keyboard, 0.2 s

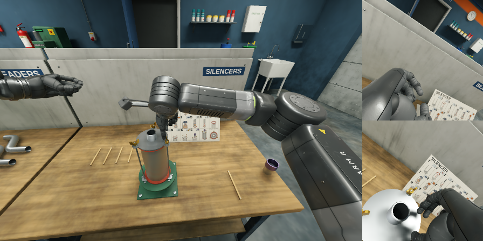R -64 313 382, -1 100 1, -9 -1 100, 34, tips 16 21 125, 24 70 126, 6 70 125, -10 41 65, -21 39 60. L -359 160 454, 85 34 40, 42 0 -91, 7, tips 18 -31 107, 18 -63 108, 7 -44 74, -10 -40 66, -22 -39 59. Base. Head -5 31. Camera 629, 0 56 83, 100 -1 0

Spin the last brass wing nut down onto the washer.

R> d17 s2 x2 thumb 0 1 0
